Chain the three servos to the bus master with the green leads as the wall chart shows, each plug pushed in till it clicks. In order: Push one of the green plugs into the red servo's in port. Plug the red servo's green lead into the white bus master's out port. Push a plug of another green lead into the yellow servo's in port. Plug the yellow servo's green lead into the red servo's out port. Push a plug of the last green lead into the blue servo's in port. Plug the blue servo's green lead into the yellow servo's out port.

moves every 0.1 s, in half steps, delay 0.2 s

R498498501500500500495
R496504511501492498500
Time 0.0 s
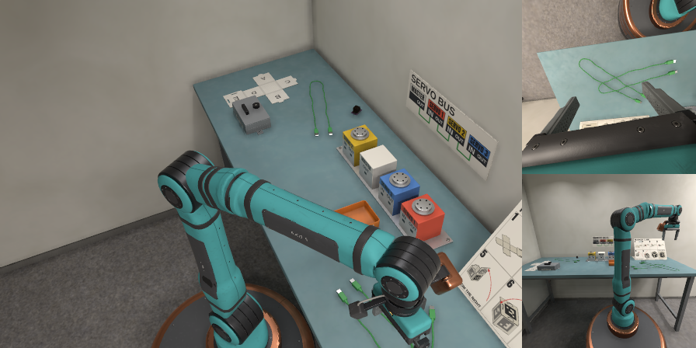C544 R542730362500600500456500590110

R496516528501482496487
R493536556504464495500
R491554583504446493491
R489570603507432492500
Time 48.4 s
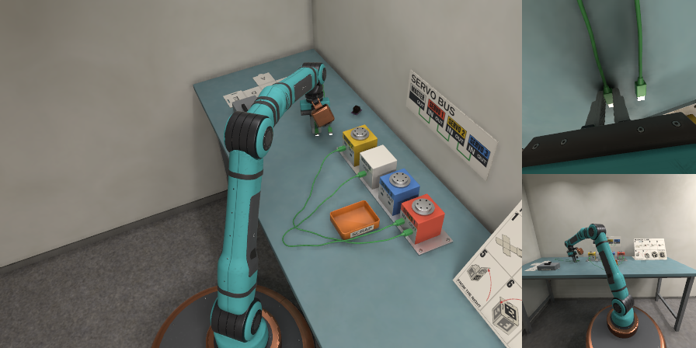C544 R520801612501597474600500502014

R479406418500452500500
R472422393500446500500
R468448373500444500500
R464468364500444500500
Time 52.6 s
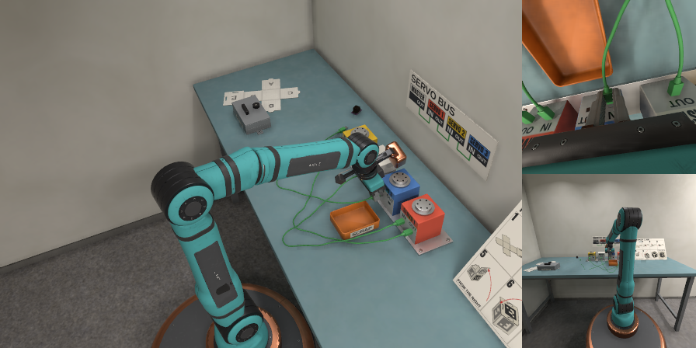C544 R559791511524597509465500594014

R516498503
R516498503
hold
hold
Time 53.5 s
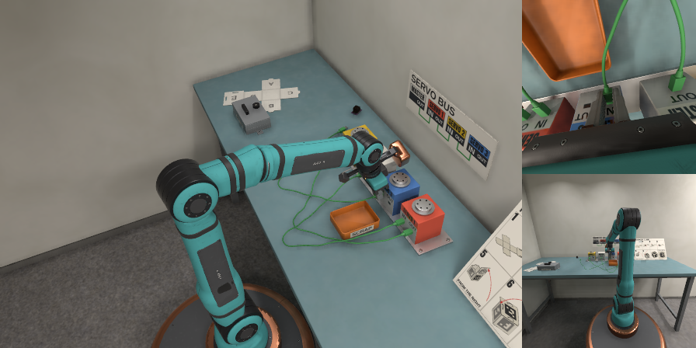C544 R562791512524597509465500594014

R499498498501500498522
hold
hold
hold
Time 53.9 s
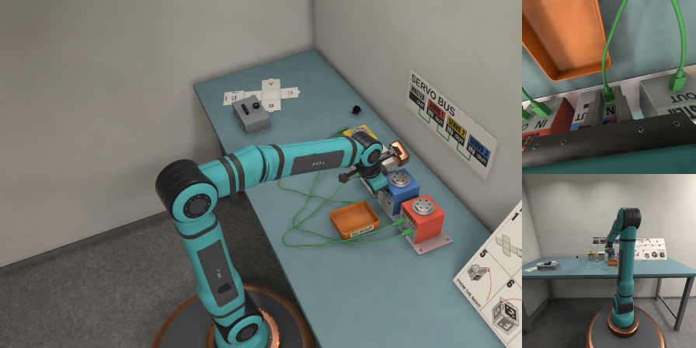C544 R562791512524597509465500594030

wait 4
R498498499
R498498501
hold
hold
hold
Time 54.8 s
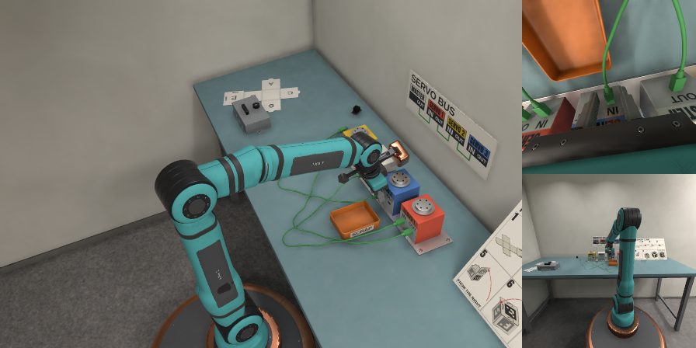C544 R562791512525596510465500594036

R489484495
R478470495
R455450511500498500500
R438440538500496500500
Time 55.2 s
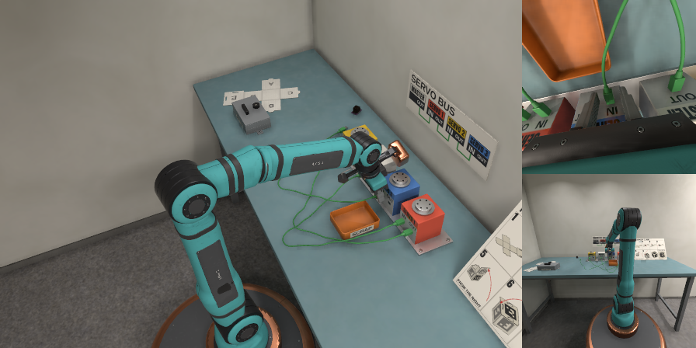C544 R561790512525596509465500594036

R432450578500494500500
R436468608500494500500
R442488629499492502500
R443498637499492502500
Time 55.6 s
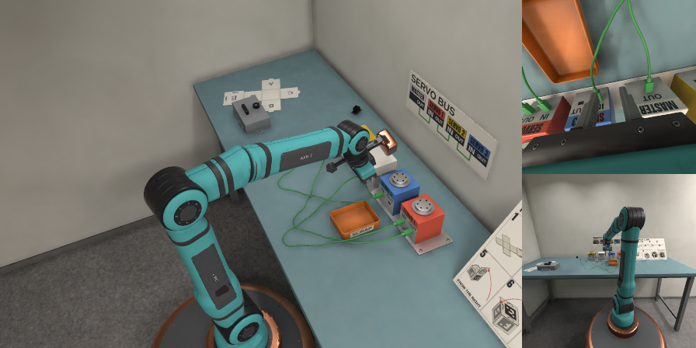C544 R552782519525596510463500593036

R445498640499492502500
R445498640502492501500
R445498640502492501500
R445498640502492501500
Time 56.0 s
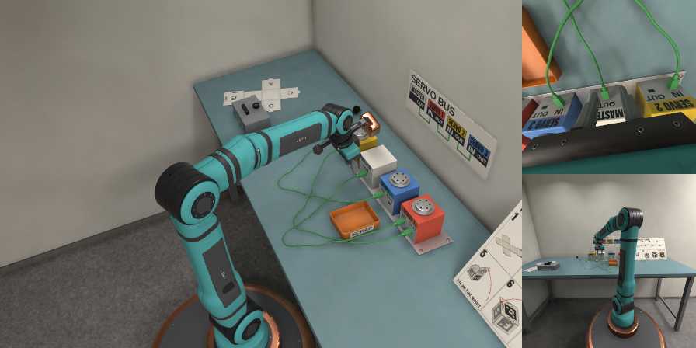C544 R543781540524597510459501591036

R445500640502492501500
R448500641502492501500
R456500643502492501500
R471498644502492501500
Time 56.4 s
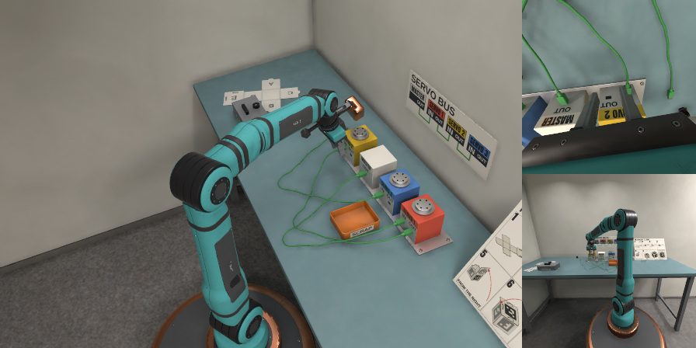C544 R535781563524596511455501589036

R500500642501492502500
R529500638502492501500
R553512633502492501500
R562524624500492500500
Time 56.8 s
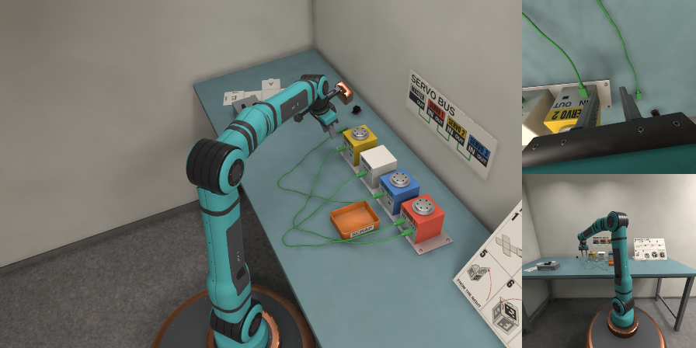C544 R531781586523597512451501587036

R561540602500492500500
R551550580
R535546555502496501500
R523536534
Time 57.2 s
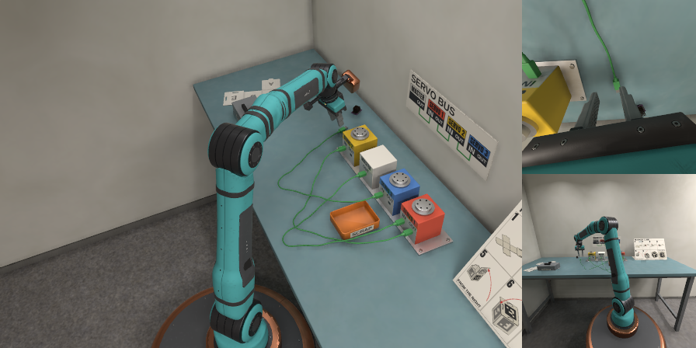C544 R540786605522597513447501585036

R511518518502498499500
R505506506
R500500500
hold
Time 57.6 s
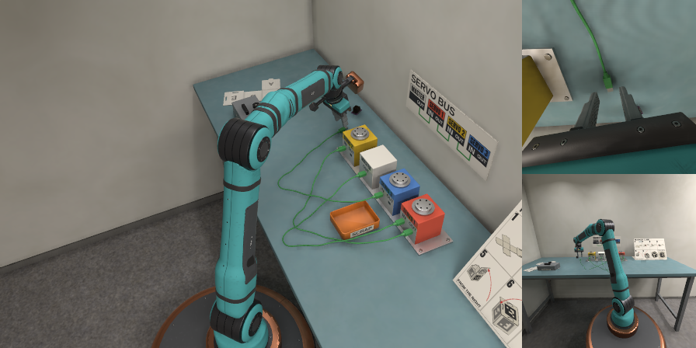C544 R544791612522597514446500584036

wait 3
R501496496
hold
hold
R499514498500498500500
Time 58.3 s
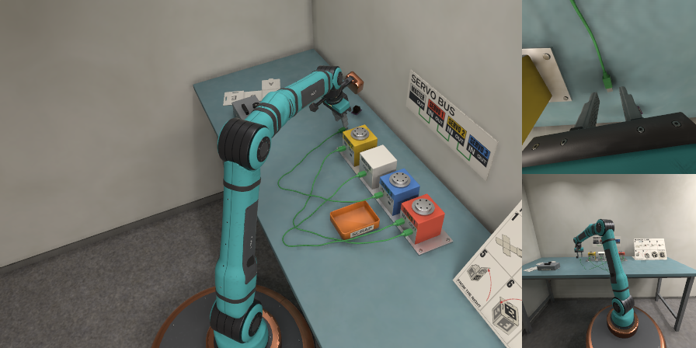C544 R544792612522597514446500584036

R499530498
R499544498
R499544498
R499536498
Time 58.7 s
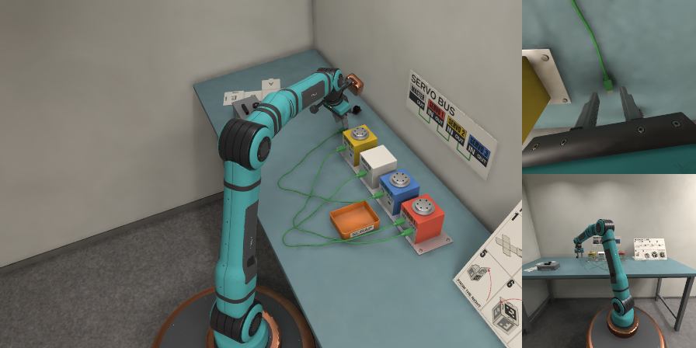C544 R544795612522597514445500584036

R499524498
R499512498
hold
R499500498
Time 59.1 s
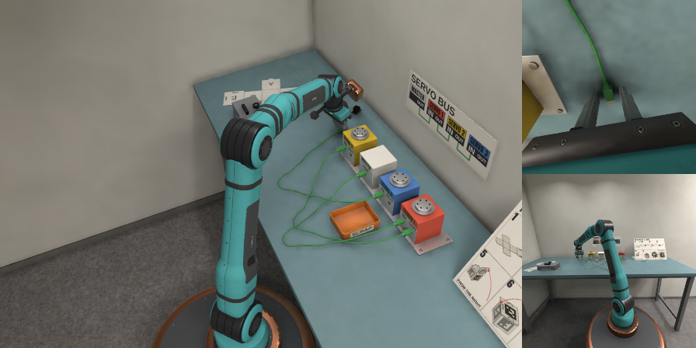C544 R544801612522597514445500584036

hold
R499498498500500500464
hold
hold
hold
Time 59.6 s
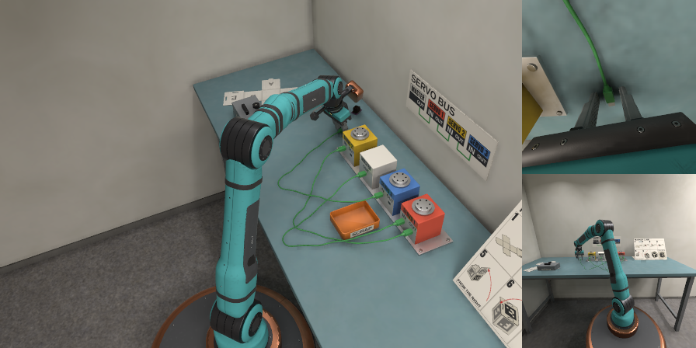C544 R544801611522597514445500584030

R501496498
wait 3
R495482494
R493464489
R482434478502502501500
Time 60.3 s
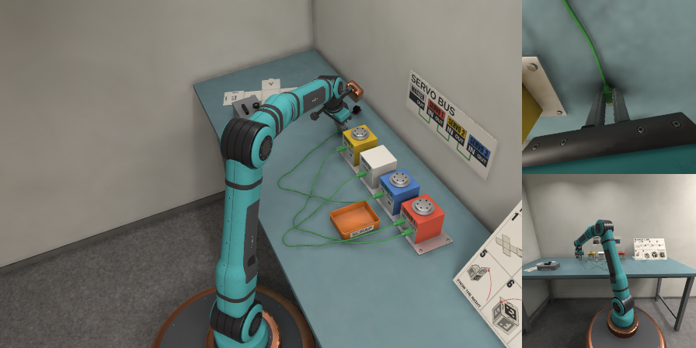C544 R545801611522597514445500584014

R471412464500504500500
R452406444500508500500
R438416422500510500500
R425440404500512500500
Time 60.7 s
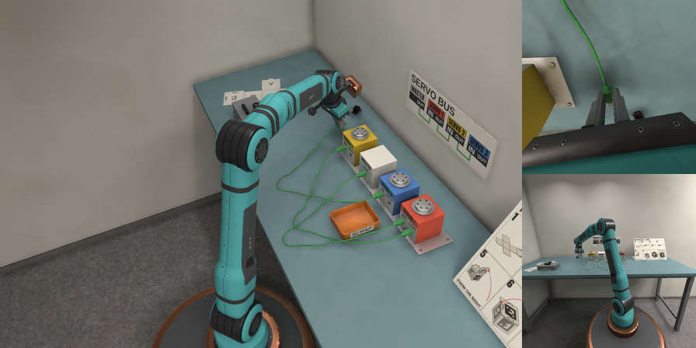C544 R542792608522597514446500584014

R420462392499512502500
R429478382499512502500
R445486372499512502500
R471490363500514500500
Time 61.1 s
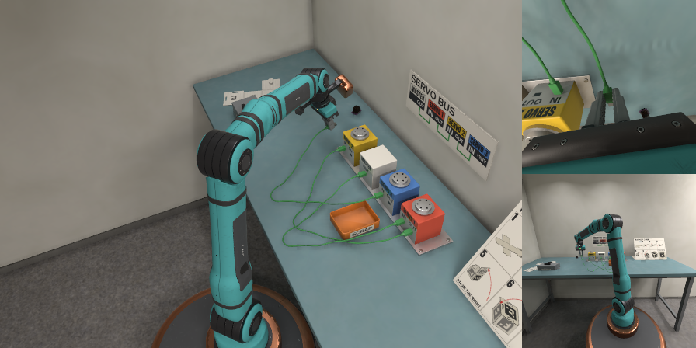C544 R530782593523596513452500588014

R495494360498514499500
R520506366498514499500
R539518378498512499500
R552536413500510500500
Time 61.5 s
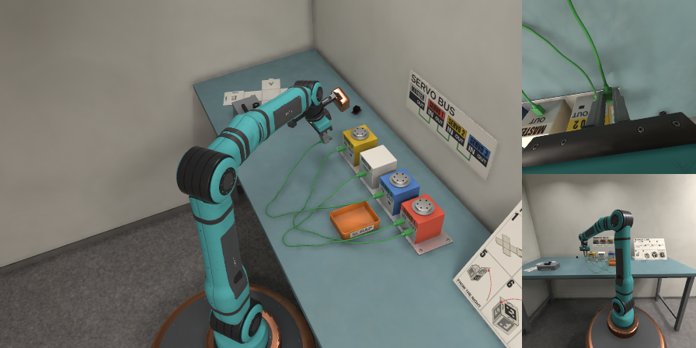C544 R526781572524596511459500591014

R556546448500508500500
R548544481498506499500
R535534496
R518518501
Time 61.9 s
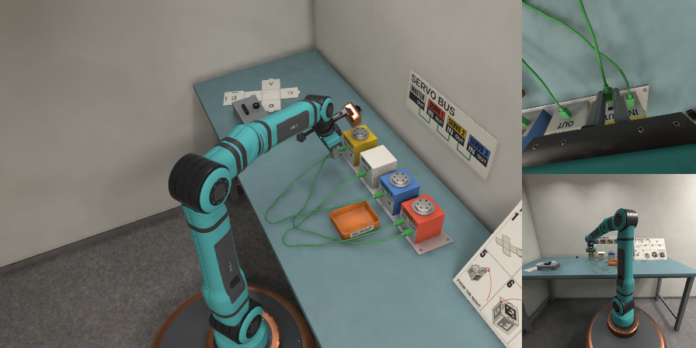C544 R533787559524597510464499593014

hold
hold
hold
hold
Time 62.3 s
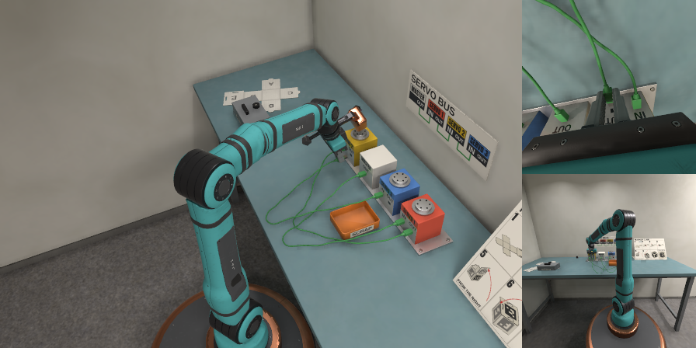C544 R537791559524597509465501594014

R506496500502500501500
R513496504
R517496505
R517496505
R515496505
R513496504
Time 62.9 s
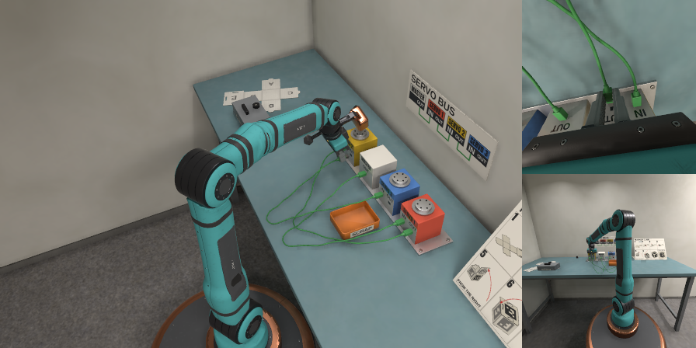C544 R539790560524597509465500594014

R513498504
R515498505
R517496505
R517496505
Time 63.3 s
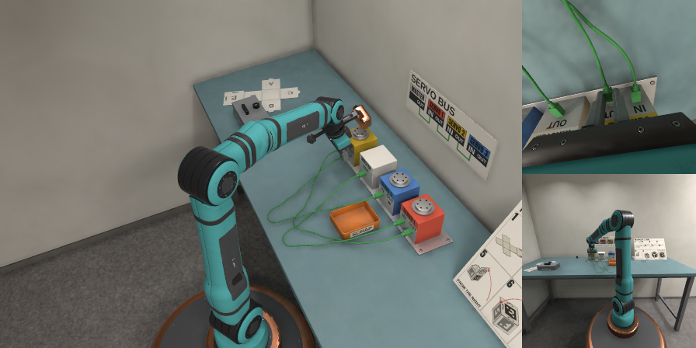C544 R541790561524597509465500594014

R516496503
R516496503
hold
hold
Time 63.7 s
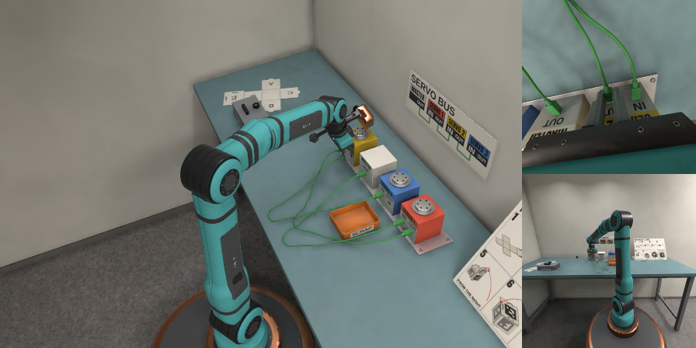C544 R543790561523597509465500594014

R502496499
R499496498
hold
hold
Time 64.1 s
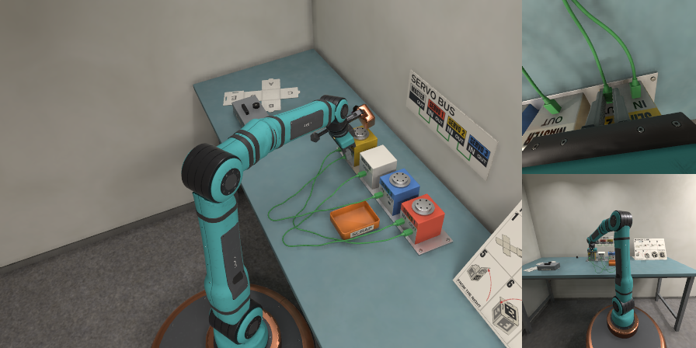C544 R544790562523597509465500594014

R499496498
R499496498500500500522
hold
hold
hold
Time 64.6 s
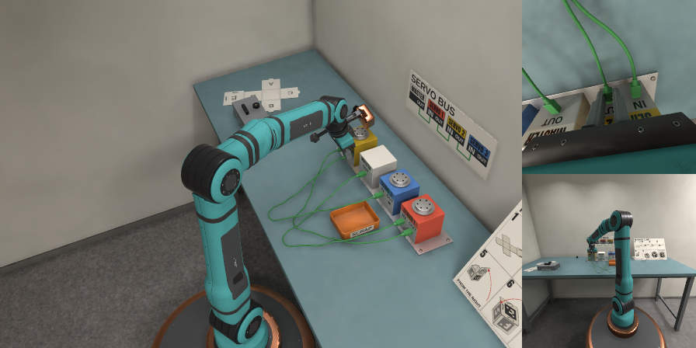C544 R544790562524597509465500594020

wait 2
R489484495
R476470495502500501505
R454448513499504502500
R438440539499506504511
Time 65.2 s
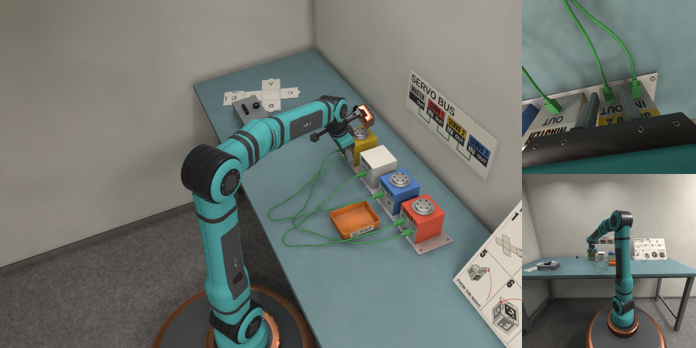C544 R543790561524597509465500594036

R430450579498510506500
R434470607498512508508
R438486627497514510500
R443494637496514511510
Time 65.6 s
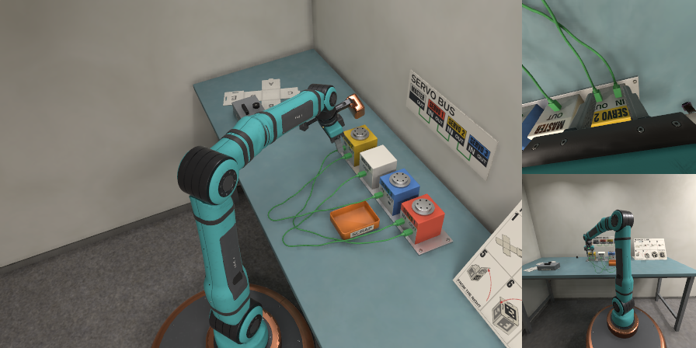C544 R534781569522597508468500595056

R445500640496516511500
R448504641498518514512
R452510642498520514500
R457514641497522516512
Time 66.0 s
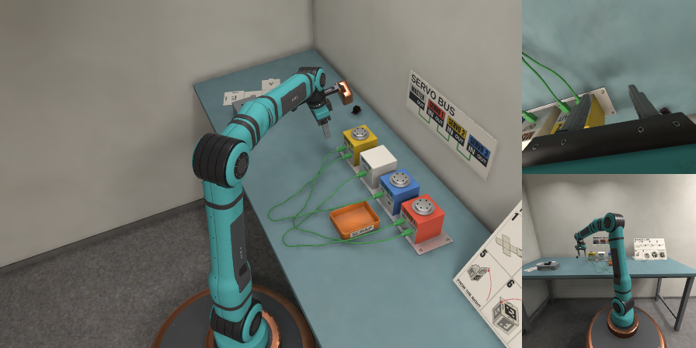C544 R525781591517598504476500597076

R459518642499522516500
R459518640499522518508
R462518631499522516500
R465516615500520515504
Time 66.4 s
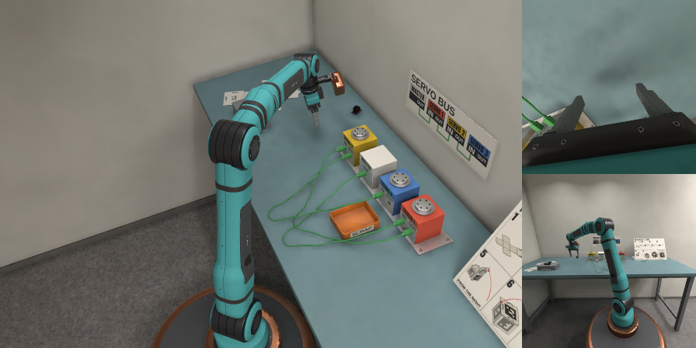C544 R518783614509600501488500599098

R473512588501516511500
R481506561501510509500
R489502534
R495498515
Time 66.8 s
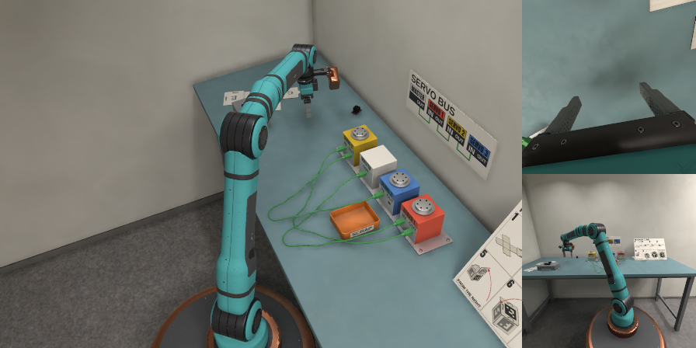C544 R512786632502600499499501600102

hold
hold
hold
hold
B500503500
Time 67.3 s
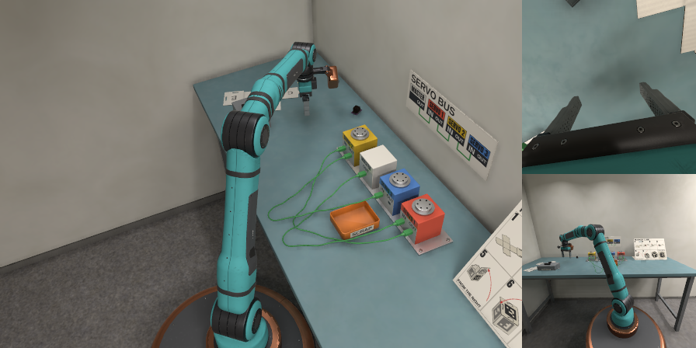C544 R512787635500600500500500600102

B501513500
B503528500
B505543500
B506554500
B507561500
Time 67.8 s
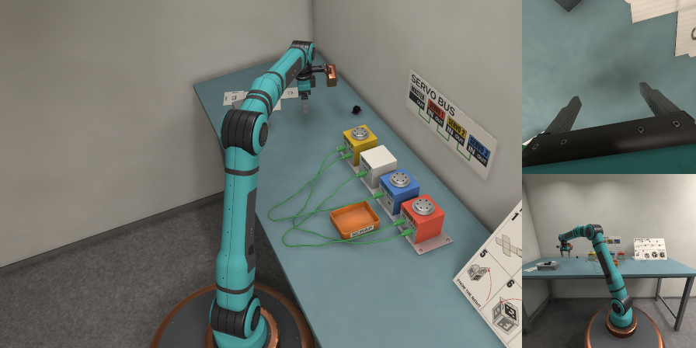C544 R510786640500600500500500600102

B507565499
B507564500
B506559500
B505551500
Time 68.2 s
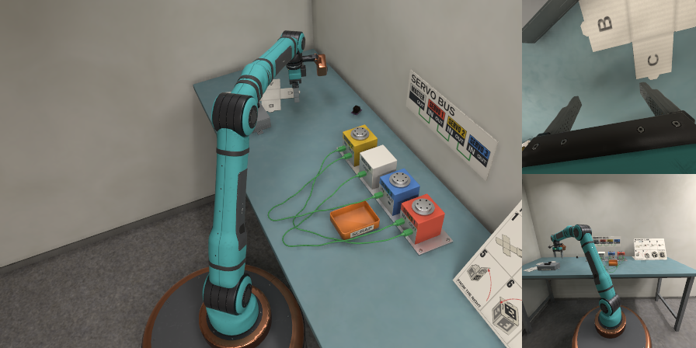C544 R502787662500600500500500600102

B504539500
B502525500
hold
hold
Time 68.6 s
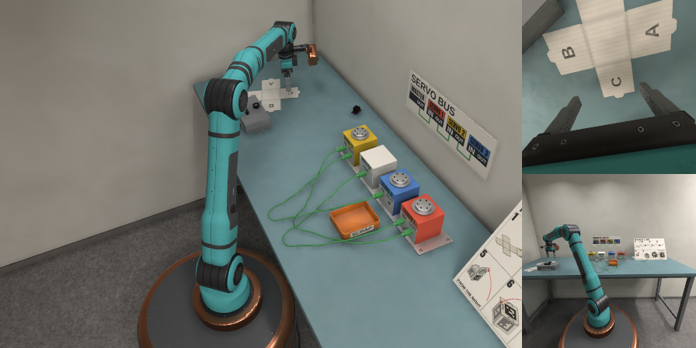C544 R495787682500600500500500600102

hold
hold
hold
hold
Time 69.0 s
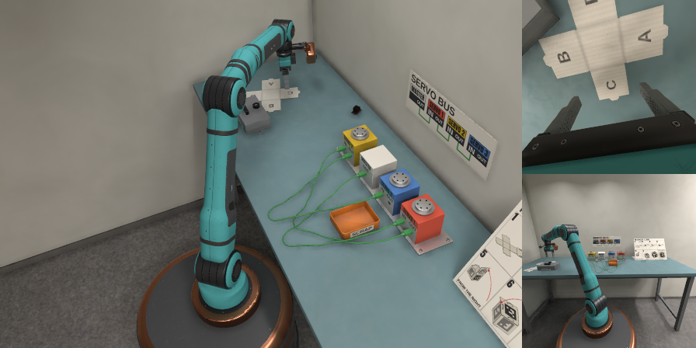C544 R494786684500600500500500600102

hold
R499510498
R498524499500500500496
R498546499
R498560499
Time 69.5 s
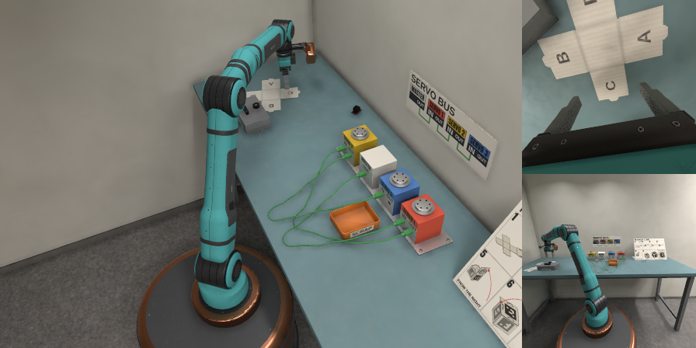C544 R494787684500600500500500600102

R498564499
R498558499
R498544499
R499530498501500498497
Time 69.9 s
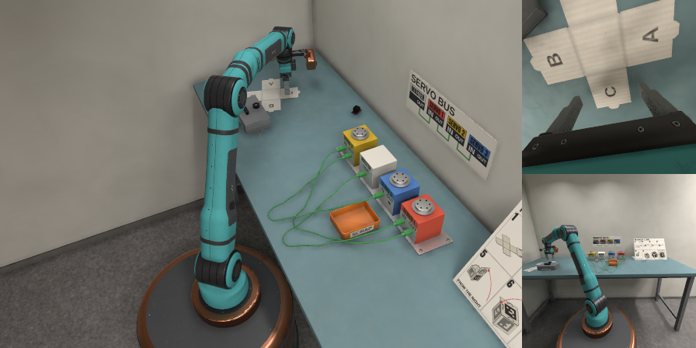C544 R494796684500600500500500600098

R499516498500500500497
hold
hold
hold
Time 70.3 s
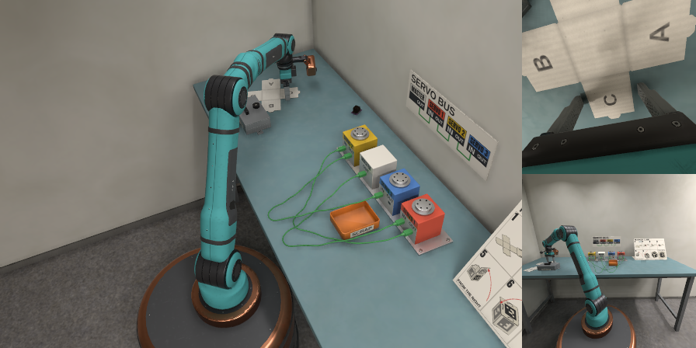C544 R493802684500600500500500600095

R499498498501500498478
hold
hold
hold
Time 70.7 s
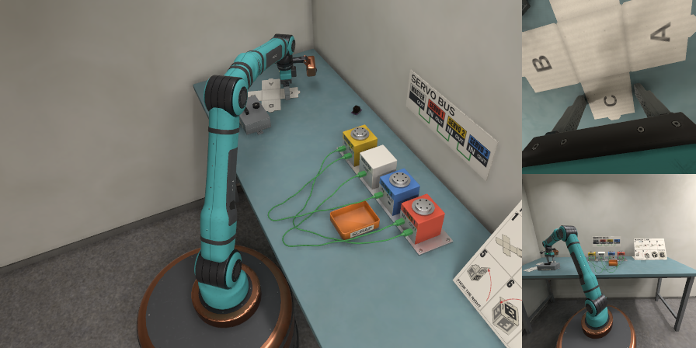C544 R493802684500600500500500600076

R501498498500500500496
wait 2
R498498506500496500500
R497498516500492500500
R495498530500484500500
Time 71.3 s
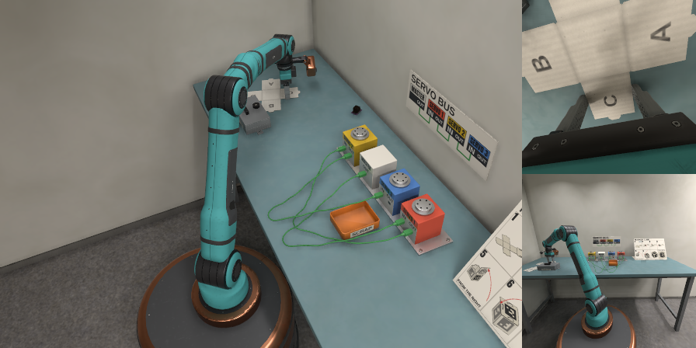C544 R493802684500600500500500600076

R495498543500478500500
R495498551500472500500
R493498556500468500500
R493498558502468501500
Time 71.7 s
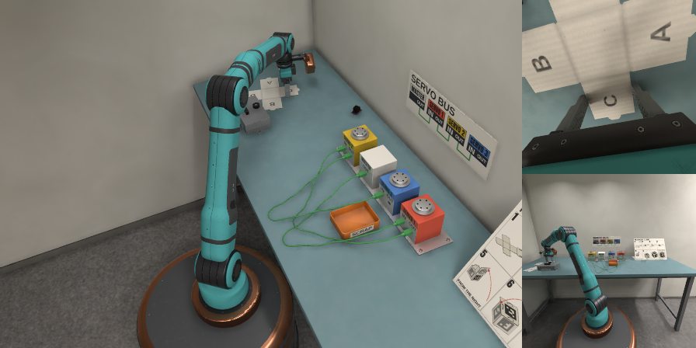C544 R493802689500600500491500600076

R493498558502468501500
R494498553502472501500
R495498544500474500500
R496498534500480500500
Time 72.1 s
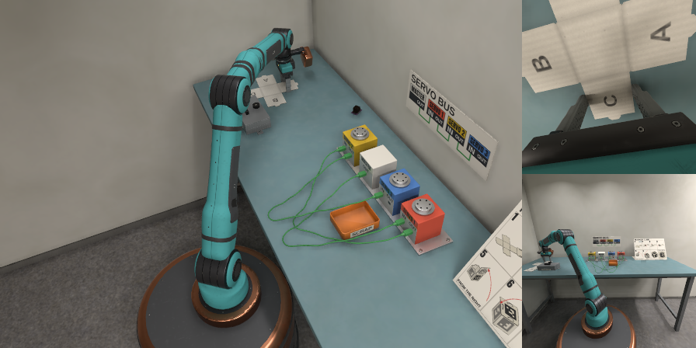C544 R492802699500600500473500596076

R497498524502486501500
hold
R498498506500496500520
hold
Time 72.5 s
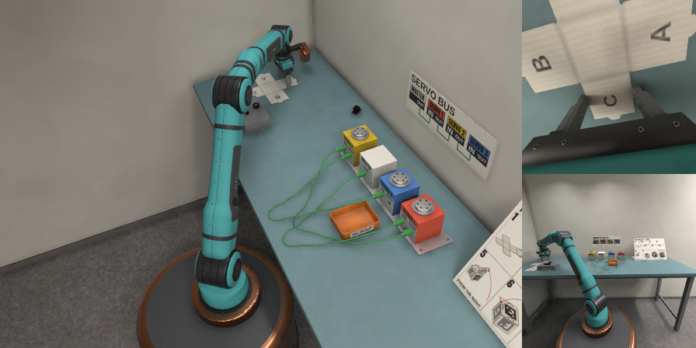C544 R491802705500600500463500593076

hold
hold
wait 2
R499480498
R499458496
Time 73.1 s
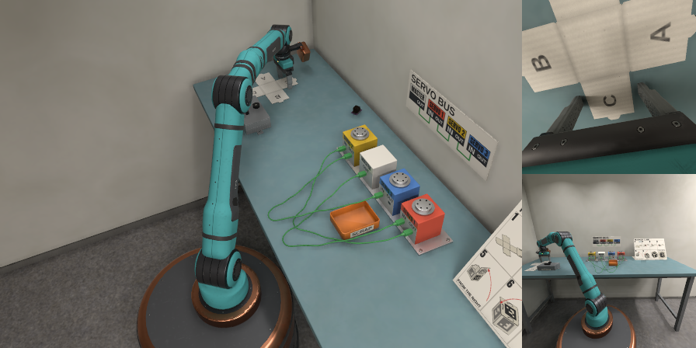C544 R491802705500600500462500592096

R497420489
R492390477
R487370460
R480370444
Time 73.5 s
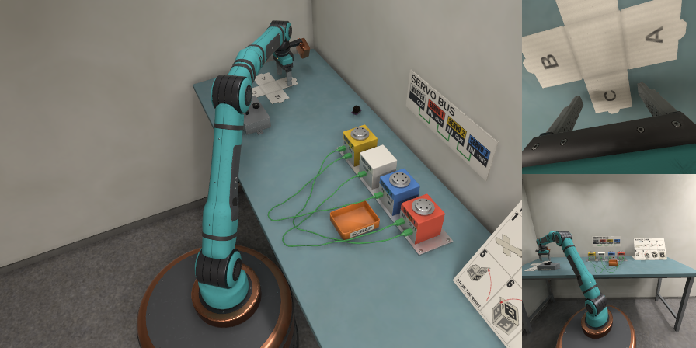C544 R491796705500600500462500592096

R477380432
R477398432
R482424444
R487446460
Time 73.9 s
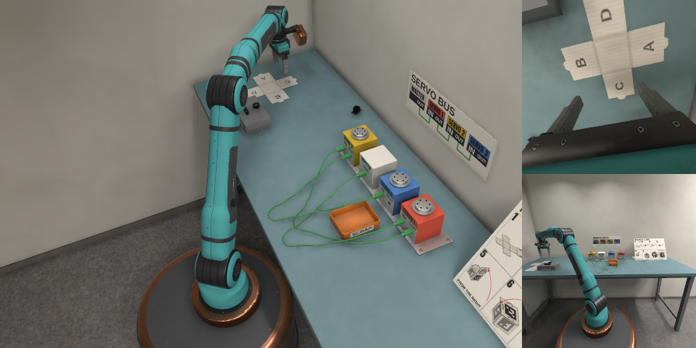C544 R488776696500600500462500592096

R492470477
hold
hold
hold
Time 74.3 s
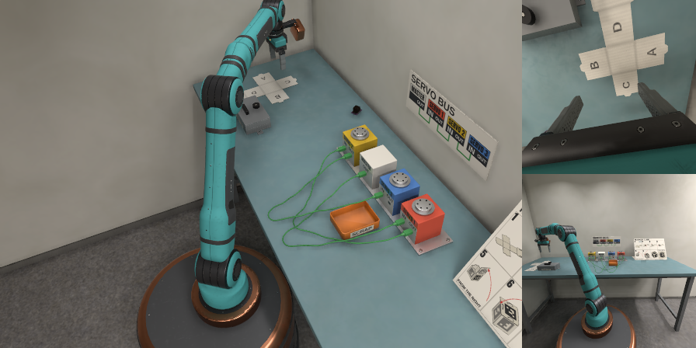C544 R486768690500600500462500592096

hold
hold
hold
hold
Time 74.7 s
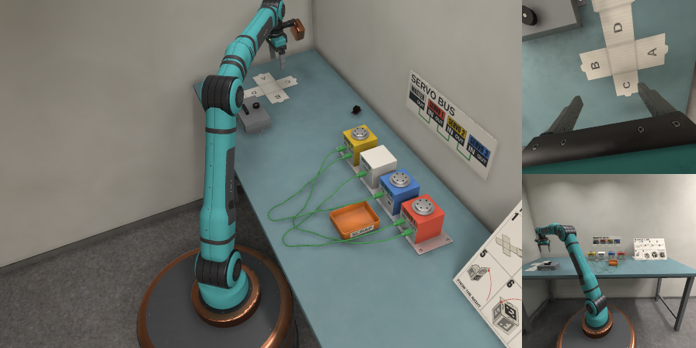C544 R486767690500600500462500592096

hold
hold
hold
